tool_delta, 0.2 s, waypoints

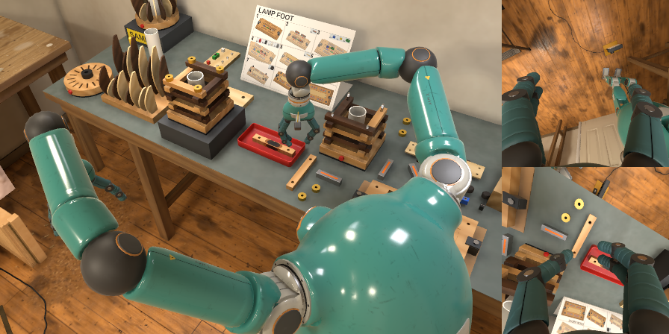R 93 926 983, 1 100 0, -100 1 6, 36, tips 0 -27 145, 12 26 146, -12 26 147. L -392 754 601, 0 100 1, 84 -1 54, 126, tips 0 75 145, 12 -74 147, -12 -74 147. Base. Camera 1112, -4 73 69, 100 5 0

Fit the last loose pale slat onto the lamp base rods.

R503504554500500529501t500501500i500500500m500500500 L500501500 B500500500
